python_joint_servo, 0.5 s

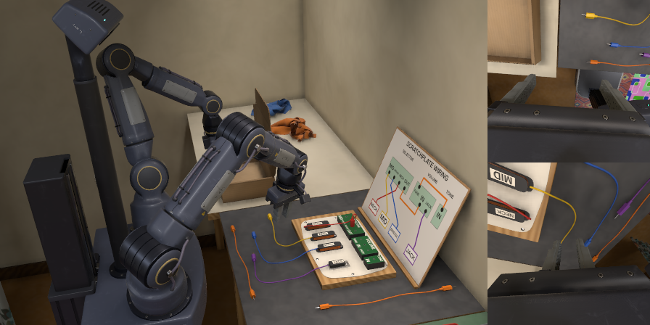R joints -36 61 1 77 -1 50 101, 437 162 100, -13 26 -96, -89 -45 0, 25. L joints 2 -8 -21 126 -25 52 -11, 289 360 198, 8 0 -100, 0 -100 0, 110. Torso joints 576. Base. Camera 160 -1200 975, 11 89 -44, 98 -17 -8
right.servo_j([-0.628, 1.070, 0.014, 1.349, -0.010, 0.875, 1.770])
right.gripper.move(0.025)
left.servo_j([0.039, -0.138, -0.369, 2.192, -0.429, 0.901, -0.189])
left.gripper.move(0.110)
torso.move(0.576)
base.move(0.000, 0.000, 0.000)

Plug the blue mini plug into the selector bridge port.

right.servo_j([-0.343, 1.032, 0.285, 1.804, 0.269, 0.231, 1.714])
left.servo_j([0.039, -0.138, -0.368, 2.192, -0.430, 0.901, -0.187])
